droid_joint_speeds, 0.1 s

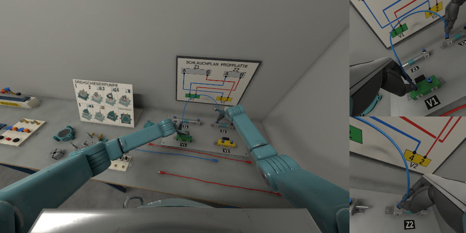R joints 34 17 -20 63 5 -55 55, 605 -300 93, 15 21 -97, 81 -58 0, 0, tips 16 34 125, 17 54 126, 7 43 71. L joints 45 10 -72 75 15 -55 71, 497 -33 88, -1 -25 -97, -100 7 0, 0, tips 16 -37 124, 16 -58 125, 6 -44 71. Torso joints 493. Base. Head 0 49. Camera 99 1 688, 66 0 -75, 0 -100 0

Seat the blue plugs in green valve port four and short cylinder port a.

[0.00, 0.00, 0.00, 0.02, 0.00, -0.02, 0.00, 1.00, 0.000, 0.000, 0.000, 0.000, 0.000, 0.000, 0.000, 0.000, 0.000, 0.00, 0.00, 0.00, -0.01, 0.00, 0.01, 0.00, 0.99, 0.000, 0.000, 0.000, 0.000, 0.000, 0.000, 0.000, 0.000, 0.000, 0.003, 0.000, 0.000, 0.00, 0.00, 0.00]
